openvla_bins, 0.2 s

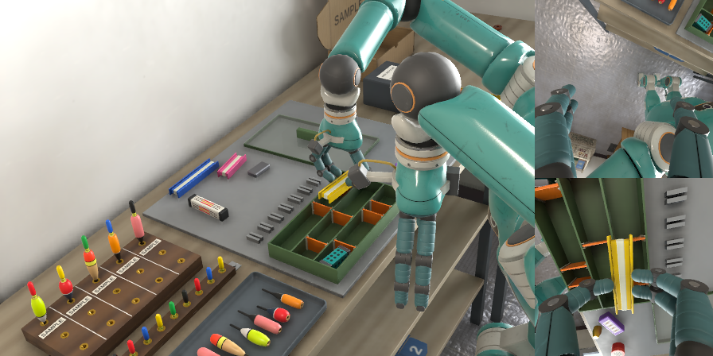R 147 7 1333, 8 82 57, -73 -34 59, 21, tips 0 -21 130, 12 17 131, -12 17 131. L 187 96 837, 9 82 56, 28 -57 78, 126, tips 0 75 145, 12 -74 147, -12 -74 147. Base. Camera 1626, -9 -82 -56

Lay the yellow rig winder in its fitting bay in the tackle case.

145 132 124 127 113 118 14 128 128 128 128 128 128 128 128 128 128 128 128 128 128 128 255 128 128 128 128 128 128 128 128 128 128 128 128
